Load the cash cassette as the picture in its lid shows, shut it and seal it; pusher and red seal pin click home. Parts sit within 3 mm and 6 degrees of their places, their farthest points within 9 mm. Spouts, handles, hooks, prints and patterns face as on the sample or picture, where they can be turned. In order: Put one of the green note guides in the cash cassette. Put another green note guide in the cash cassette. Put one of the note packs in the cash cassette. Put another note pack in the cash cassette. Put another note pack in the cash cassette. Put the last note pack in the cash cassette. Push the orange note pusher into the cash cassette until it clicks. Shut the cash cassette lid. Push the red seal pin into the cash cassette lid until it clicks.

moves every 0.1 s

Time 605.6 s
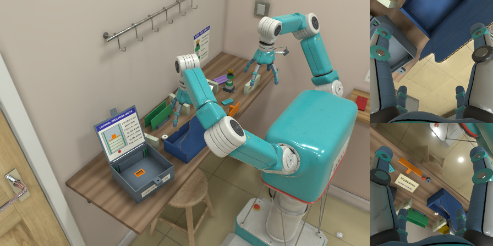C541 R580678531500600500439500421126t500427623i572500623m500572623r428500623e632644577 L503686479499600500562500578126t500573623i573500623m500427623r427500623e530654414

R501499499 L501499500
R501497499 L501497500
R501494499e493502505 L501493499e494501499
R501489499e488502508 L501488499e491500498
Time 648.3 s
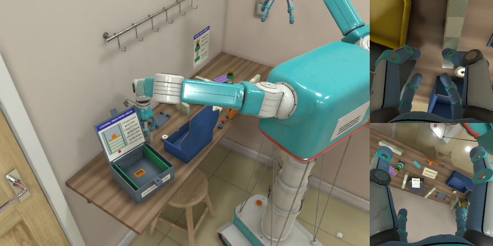C541 R589618546500600500419500442126t500427623i572500623m500572623r428500623e642598581 L455729504495599489471509595046t500529623i530500623m500470623r470500624e487639453

hold
L502498499t500501500i501500500m500499500r499500500
L508495499500498500500
L515492498501494501500
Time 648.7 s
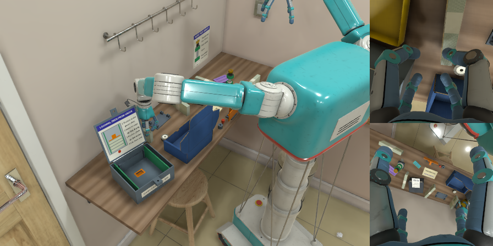C541 R589618546500600500419500442126t500427623i572500623m500572623r428500623e642598581 L457728504495599489468509594047t500530623i530500623m500470623r470500624e488639453

L524492497501486502500e502489492
L531493496502479502500e503487490
L533494496502475502500
L532495497502473502500
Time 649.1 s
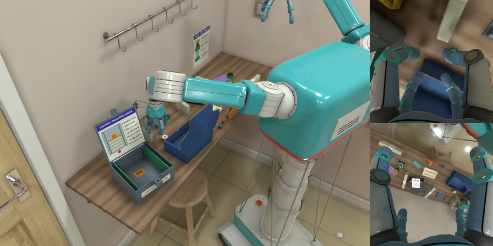C541 R589618546500600500419500442126t500427623i572500623m500572623r428500623e642598581 L470726502495599490440505580048t500530623i531500623m500469623r469500624e489634448

L531496498502472502500
L530496498502472502500
L529496498502473502500
L529497499502473502500
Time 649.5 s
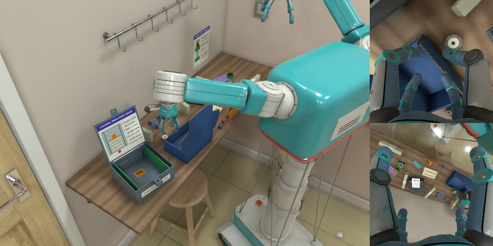C541 R589618546500600500419500442126t500427623i572500623m500572623r428500623e642598581 L483724502495600492413500549048t500530623i531500623m500469623r469500624e490632445

L528497501502472502500
L526497502502472501500
L525498505502473501500e500496506
L522498509502474502500
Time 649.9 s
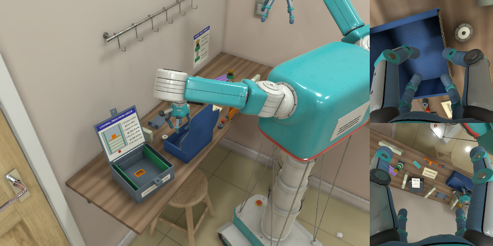C541 R589618546500600500419500442126t500427623i572500623m500572623r428500623e642598581 L495724504496600493401497510048t500530623i531500623m500469623r469500624e490631446

L514499514502474502500
L504499518502475501500
L492499517502475501500
L483498514502473501500
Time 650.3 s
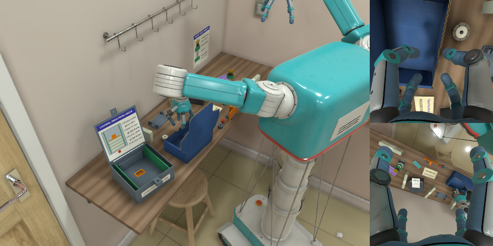C541 R589618546500600500419500442126t500427623i572500623m500572623r428500623e642598581 L494724511497600495404495471048t500530623i531500623m500469623r469500624e489631452

L478498510502472501500
L476498506502473501500e500500504
L475498504502473501500
L475497503502473501500
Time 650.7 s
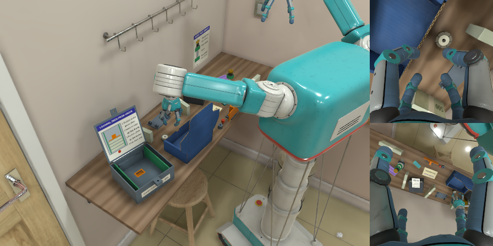C541 R589618546500600500419500442126t500427623i572500623m500572623r428500623e642598581 L484723514498600497425496434048t500530623i531500623m500469623r469500624e489632454

L475498502502473501500
L474498501502473501500
L473498501501473500500
L472498501501473500500
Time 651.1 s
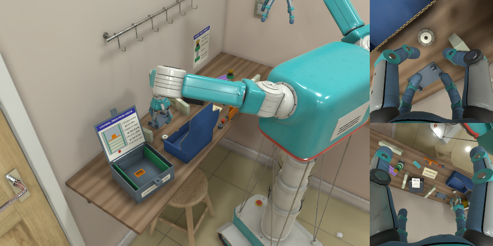C541 R589618546500600500419500442126t500427623i572500623m500572623r428500623e642598581 L472723515499600498458497409048t500530623i531500623m500469623r469500624e489633454

L472499501502473501500
L471500501502473501500
L469500501502473500500
L469502500501474500500
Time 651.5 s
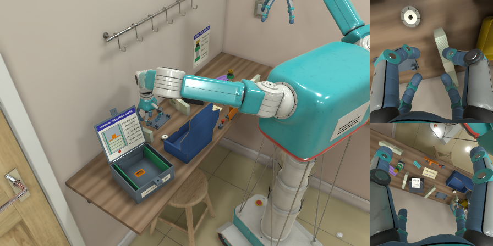C541 R589618546500600500419500442126t500427623i572500623m500572623r428500623e642598581 L458724516499600500498500400048t500530623i531500623m500469623r469500624e488636457

L470506500501475500500
L473509500501478500500
L481510499501485501500
L490510499500493501500
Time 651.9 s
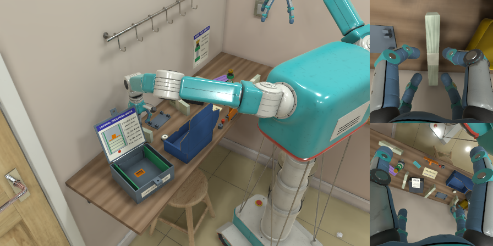C541 R589618546500600500419500442126t500427623i572500623m500572623r428500623e642598581 L448728516499600501526501403048t500530623i531500623m500469623r469500624e488642462

L496506499
hold
L501499500501500500500
hold
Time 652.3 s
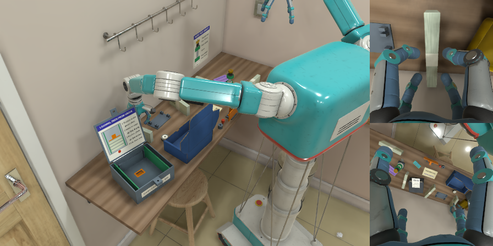C541 R589618546500600500419500442126t500427623i572500623m500572623r428500623e642598581 L448730516499600501527501404048t500530623i531500623m500469623r469500624e487643463

L500499499
L499503500
L499507501
L500509500
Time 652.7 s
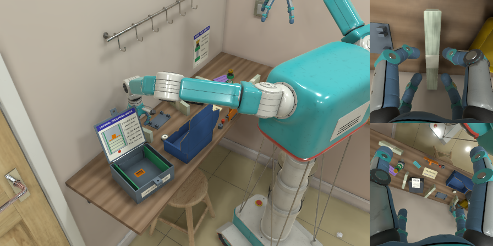C541 R589618546500600500419500442126t500427623i572500623m500572623r428500623e642598581 L447732516499600501527501404048t500530623i531500623m500469623r469500624e487645464

L500510499t500495500i496500500m500505500r505500500
L500510499t500494500i495500500m500506500r506500500
L501508500
L500504500t500494500i495500500m500506500r506500500
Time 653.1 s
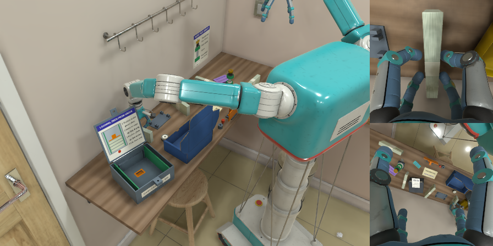C541 R589618546500600500419500442126t500427623i572500623m500572623r428500623e642598581 L447737516499600501527501404037t500525623i526500623m500474623r474500624e487648465

Lt500494500i495500500m500506500r506500500
Lt500500499i495500500m500506499r506500499
Li495500500m500504499r506500499
Lt500498499i499500500m500502499r503500499
Lt500485495i484500493m500518492r518500492
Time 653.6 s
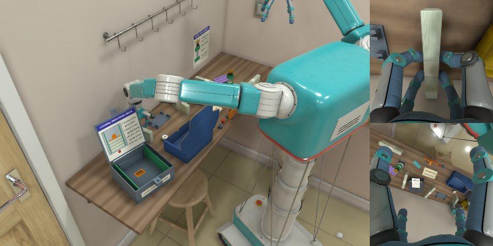C541 R589618546500600500419500442126t500427623i572500623m500572623r428500623e642598581 L447737516499600501527501404032t500523623i522500624m500478624r478500624e487648465

L501497499t500475488i470500481m500532480r532500480
L501491499t500471482i462500471m500540470r540500469
L501483499r538500470e500488499
L506476498499503500500
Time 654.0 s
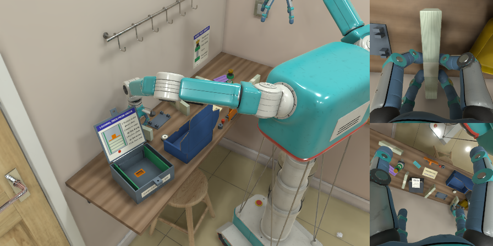C541 R589618546500600500418500442126t500427623i572500623m500572623r428500623e642598581 L447733516499600501526501404025t500519622i520500622m500480623r481500623e487646465

L513470497499508499500
L525467494498514498500
L537468490497519498500
L544472488497523498500
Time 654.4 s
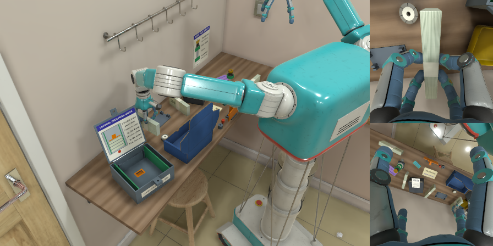C541 R589618546500600500419500442126t500427623i572500623m500572623r428500623e642598581 L460720513501600497503497400025t500519622i520500622m500480623r481500623e488635457

L546476487497525497500
L545478486497526497500
L543480484497526497500
L535482483497523496500
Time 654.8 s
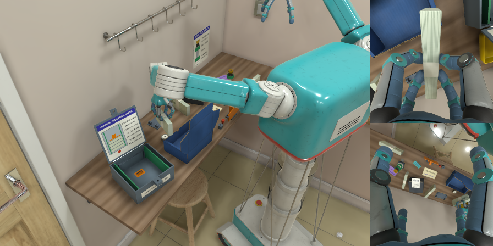C541 R589618546500600500419500442126t500427623i572500623m500572623r428500623e642598581 L479711506503600492464493407025t500519622i520500622m500480623r481500623e490628446

L524484481497519496500
L509486477498518497500
L497489472499518496500i464499472r538499470
L487492466498521495500i464499472m500538470r538499470
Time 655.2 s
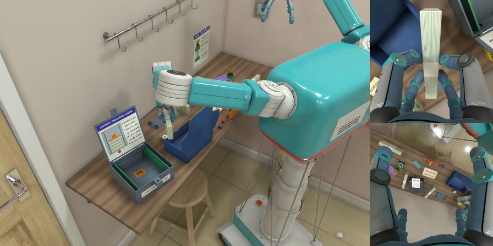C541 R589618546500600500419500442126t500427623i572500623m500572623r428500623e642598581 L481706495505599488439493421025t500519622i520500622m500480623r481500623e493627436

L480495461497525495500i464499473r538499470
L476497458498526495500i464499473r538499470
L476498457498527494500i464499473r538499470
L477499456498527493500i464498473r538498470
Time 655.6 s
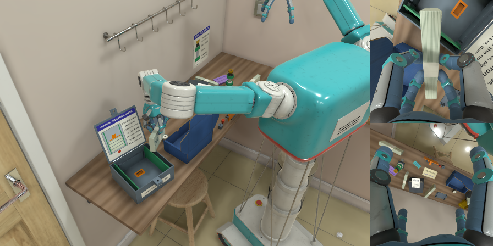C541 R589618546500600500419500442126t500427623i572500623m500572623r428500623e642598581 L471706477507598482413497451025t500519622i520500622m500480623r481500623e496628425

L478498455498526493500i464498473r538498470
L480497453499525494500i464498473r538498470
L484495454499524494500i464498473r538498470
L492494459499519494500i464498473r538498470
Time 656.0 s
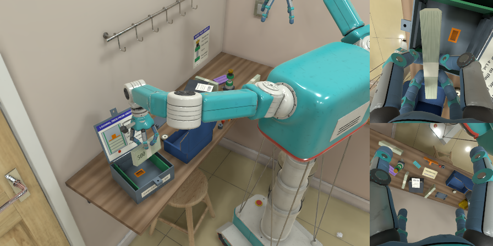C541 R589618546500600500419500442126t500427623i572500623m500572623r428500623e642598581 L463705457509597477401506485025t500519622i520500622m500480623r481500623e500630416

L498496469499514496500i464498473r538498470
L503505479499511497500i464498473r538498470
L505513487500509497500i464498473r538498470
L504517493500506498500i464498473r538498470
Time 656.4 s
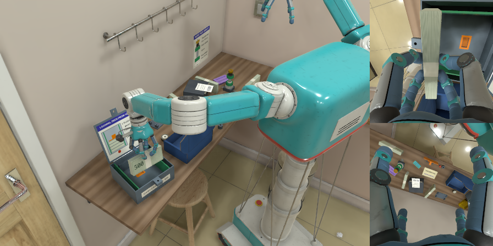C541 R589618546500600500419500442126t500427623i572500623m500572623r428500623e642598581 L464709448511596475401511501025t500519622i520500622m500480623r481500623e503630411

L503516497i464498473r538498470
L502509500i464498473r538498470
Li464497473r538498470
Li464497473r538497470
Li464497473r538497470
Li464497473r538497470
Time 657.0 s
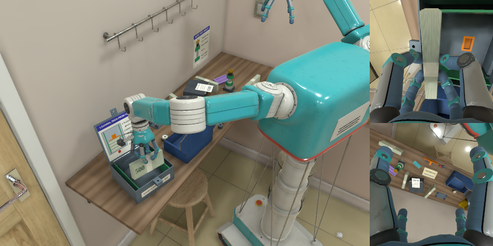C541 R589618546500600500419500442126t500427623i572500623m500572623r428500623e642598581 L464712448510596475401511502025t500519622i520500622m500480623r481500623e503630412

L502502499501500500500i464497473r538497470
L504507498i464497473r538497470
L503509497501500500500i464497473r538497470
L502509499i464497473r538497470
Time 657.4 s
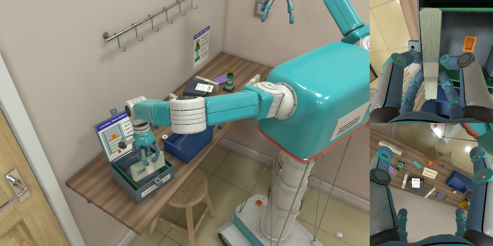C541 R589618546500600500419500442126t500427623i572500623m500572623r428500623e642598581 L465716447510596476401511502025t500519622i520500622m500480623r481500623e503631411

L502509501501500500500i464497473r538497470
L503508501502500499500i464497473r538497470
L501510499503500497500i464497473r538497470
L498513496504500495500i464497473r538497470
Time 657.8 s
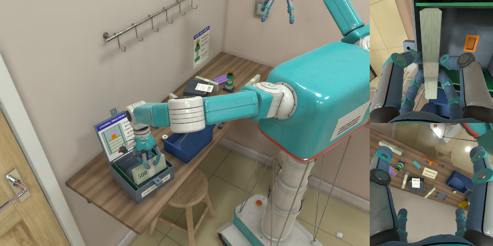C541 R589618546500600500419500442126t500427623i572500623m500572623r428500623e642598581 L466720448513597478401513502025t500519622i520500622m500480623r481500623e501631413

L497517495504500496500i464497473m500539469r538497470
L499520496i464497473r538497470
L501520498501500499500i464497473r538497470
L501518499i464497473r538497470
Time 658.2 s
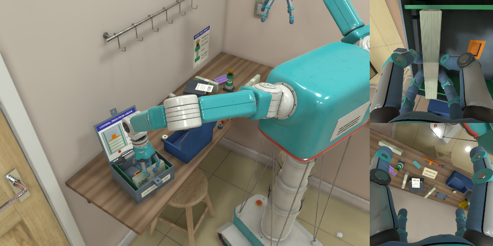C541 R589618546500600500419500442126t500427623i572500623m500572623r428500623e642598581 L465730446517597482402518503025t500519622i520500622m500480623r481500623e499633416

L502512498i464496474m500538470r538497471
L503506496t500479488i471498482m500531480r531498480
L503502496t500493497i489499496m500512495r512499495
L502501498t500499500i499500500m500501500r501500500
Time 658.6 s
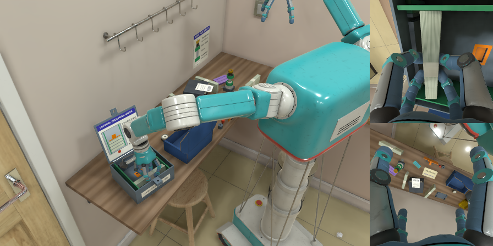C541 R589618546500600500419500442126t500427623i572500623m500572623r428500623e642598581 L466734445517597482402518503026t500519622i520500622m500480623r481500623e498634417

L501500499t500499500
hold
hold
L501499500t500502499i502500499m500498499r498500499
L501498500t500507499i507500499m500493499r492500499
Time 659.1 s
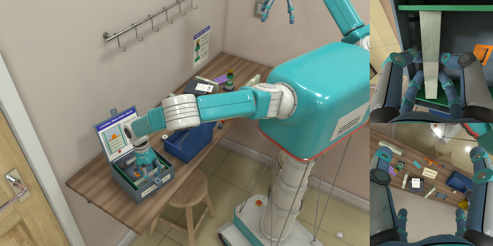C541 R589618546500600500419500442126t500427623i572500623m500572623r428500623e642598581 L466734445517597482402518503031t500522623i523500623m500478623r478500623e498634417

L501497500t500509499i508500499m500492499r491500499
L500495500t500508500i508500500m500492500r491500500
L500492499t500503501i502500501m500497501r497500501
L500488499t500499501m500500501
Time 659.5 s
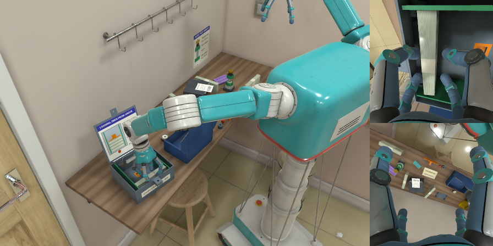C541 R589618546500600500419500442126t500427623i572500623m500572623r428500623e642598581 L466732445517597482402518503046t500530623i530500623m500470623r470500623e498634417

L501482500m500502500r502500500
L502478502t500501500i501500500m500499500r499500500
L505480510
L510486521
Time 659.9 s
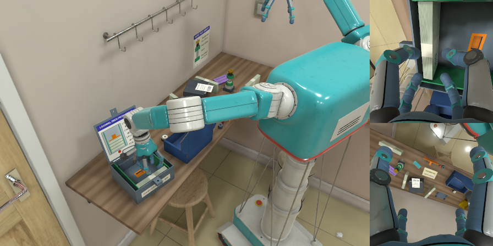C541 R589618546500600500419500442126t500427623i572500623m500572623r428500623e642598581 L468724448517597482402517503046t500530623i530500623m500470623r470500623e501632413

L515489535501500501500
L519491545502500502500
L520493549502500502500e489497522
L519495551502500502500
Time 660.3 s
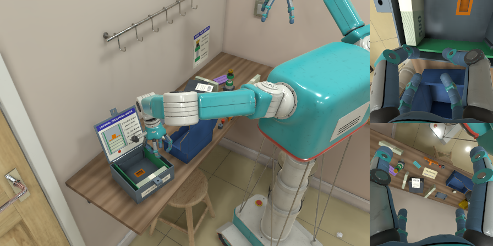C541 R589618546500600500419500442126t500427623i572500623m500572623r428500623e642598581 L475721468514598485401515503047t500530623i531500623m500469623r469500623e498631419

L517496552503500502500
L516498551503501502500
L514498552503501502500
L513499553503500502500
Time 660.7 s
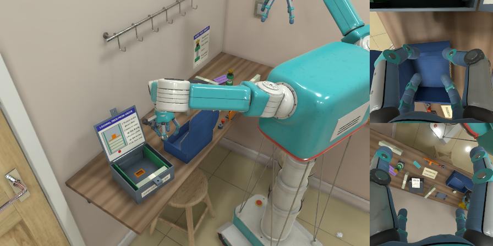C541 R589618546500600500419500442126t500427623i572500623m500572623r428500623e642598581 L482720492511599489401511505047t500530623i531500623m500469623r469500623e492631434

L512500553503500502500
L511501553503501503500
L511501553503501503500
L512501552503500503500
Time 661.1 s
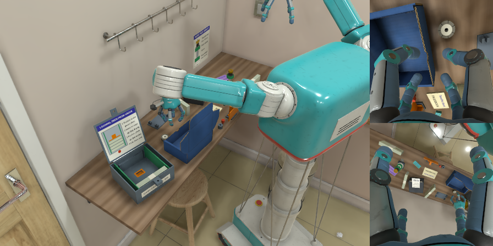C541 R589618546500600500419500442126t500427623i572500623m500572623r428500623e642598581 L487721515507599492400507506047t500530623i531500623m500469623r469500623e489633453

L512501552503500503500e502503545
L512501552503501503500e505504546
L512500553503501503500e508505545
L512500552503500502500
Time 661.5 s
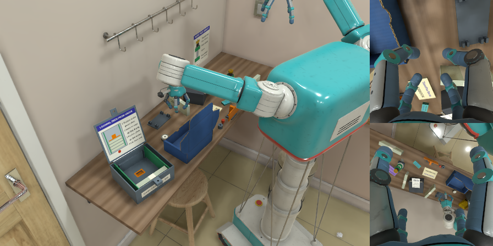C541 R589618546500600500419500442126t500427623i572500623m500572623r428500623e642598581 L492722539503600496400503507047t500530623i531500623m500469623r469500623e491635473

L511500552503500502500
L510503550503501502500
L508507542502501502500
L506511531
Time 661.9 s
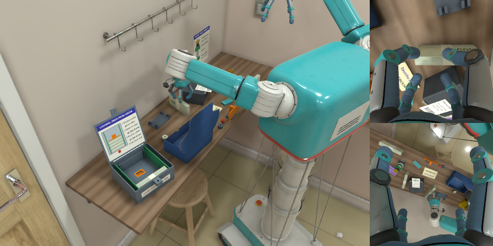C541 R589618546500600500419500442126t500427623i572500623m500572623r428500623e642598581 L496725559501600499400501508047t500530623i531500623m500469623r469500623e497640492

L503513518501500501500
L502514508
L501508502
L500502500
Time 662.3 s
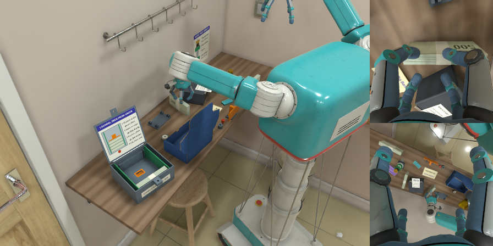C541 R589618546500600500419500442126t500427623i572500623m500572623r428500623e642598581 L497730563500600500400500508047t500530623i531500623m500469623r469500623e500645497

hold
hold
L502503499501499500500
L502507499
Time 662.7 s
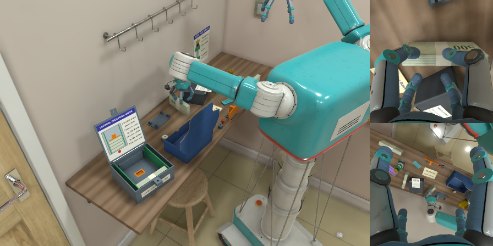C541 R589618546500600500419500442126t500427623i572500623m500572623r428500623e642598581 L497731563500600500400500507047t500530623i531500623m500469623r469500623e500646497

L502509499501499500500
L501509499t500496500i496500500m500505500r505500500
L501510499i495500500r506500500
L500509499t500495500m500505500
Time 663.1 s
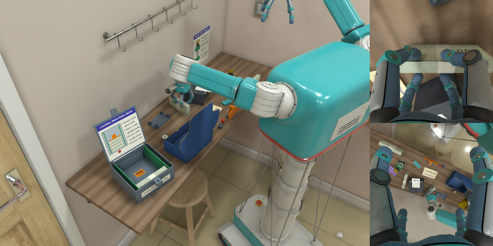C541 R589618546500600500419500442126t500427623i572500623m500572623r428500623e642598581 L497736563500600501400500506041t500527623i528500623m500473623r473500623e500649497

Lt500495500i495500500m500505500r506500500
L501500500t500495500i495500500m500505500r506500500
Lt500496500i495500500m500505500r506500500
Lt500499500i495500500m500506500r506500500
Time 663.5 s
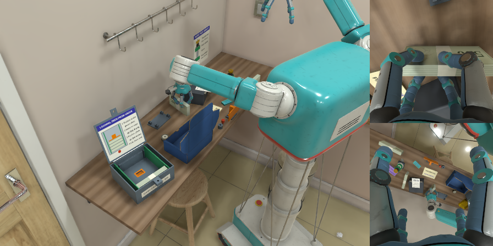C541 R589618546500600500419500442126t500427623i572500623m500572623r428500623e642598581 L497737563500600501400500506032t500523623i523500624m500478624r478500624e500650498

Lt500501500i499500500m500506500r501500499
Lt500494498i492500497m500508497r509500496
L500497499t500482491i476500487m500522487r525500486
L500492499t500472484i463500475m500534475r536500475
L501483499t500471482i461500471m500537471r538500471
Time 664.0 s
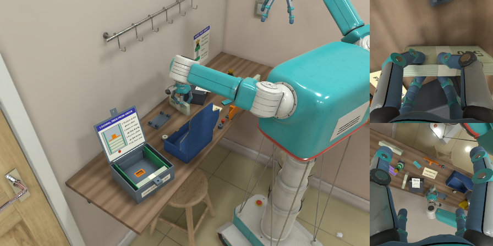C541 R589618546500600500419500442126t500427623i572500623m500572623r428500623e642598581 L497736563500600501400500506026t500521622i521500622m500481622r481500623e500649498

L501474498m500536472
L501468494500498500500
L502464487500494499500t500473483
L503465478499489498500
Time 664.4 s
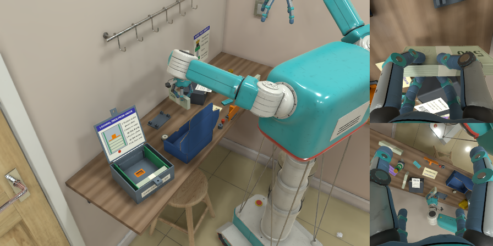C541 R589618546500600500419500442126t500427623i572500623m500572623r428500623e642598581 L497724561501600501400501502025t500520622i521500622m500481622r481500623e498641493

L503470466498484497500
L504477456498481497500
L504483451497480497500e490478459
L503487449496479497500
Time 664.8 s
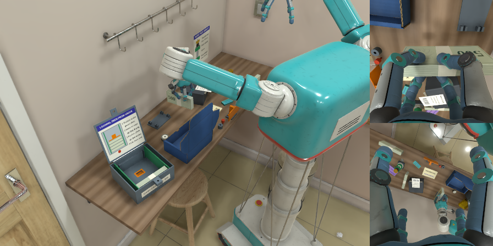C541 R589618546500600500418500442126t500427623i572500623m500572623r428500623e642598581 L499714543505600499403505475025t500520622i521500622m500481622r481500623e493630477

L500487448496477497500
L497485449496476497500
L493483450495476497500
L489482452495476497500
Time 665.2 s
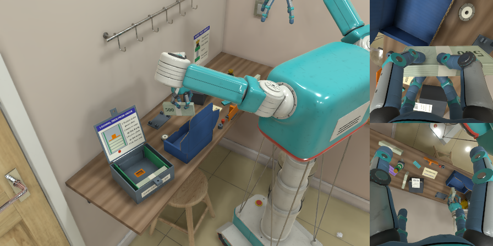C541 R589618546500600500419500442126t500427623i572500623m500572623r428500623e642598581 L497708521511599495418506443025t500520622i521500622m500481622r481500623e491625456

L484483453495476498500
L480487454494476498500
L476492454494476498500
L475495454494477498500
